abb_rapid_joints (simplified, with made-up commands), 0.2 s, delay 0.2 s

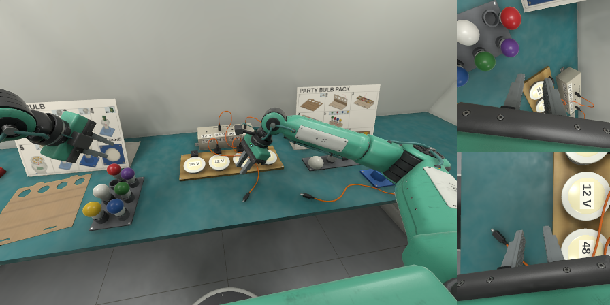R joints 73 47 -73 110 -84 76 -40, 537 -122 84, -5 45 -89, 98 17 3, 28. L joints 75 68 -56 124 -99 80 -66, 553 293 219, 49 -24 -84, 72 -43 54, 28. Torso joints 543. Base. Camera 137 -12 540, 73 -11 -68, -15 -99 0
T_ROB_R: MoveAbsJ [72.9,46.5,-73.1,110.0,-84.4,76.0,-40.1], v10, fine, tool0;
T_ROB_R: g_MoveTo 28.3;
T_ROB_L: MoveAbsJ [74.9,68.4,-56.5,123.9,-99.5,79.8,-66.2], v10, fine, tool0;
T_ROB_L: g_MoveTo 28.2;
Set_torso [543.2];
Set_base [0.0,0.0,0.0];

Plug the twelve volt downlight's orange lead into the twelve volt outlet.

T_ROB_R: MoveAbsJ [70.2,46.5,-72.7,105.6,-69.1,86.3,-72.8], v150, fine, tool0;
T_ROB_L: MoveAbsJ [75.0,68.4,-56.4,123.9,-99.4,79.9,-66.1], v10, fine, tool0;
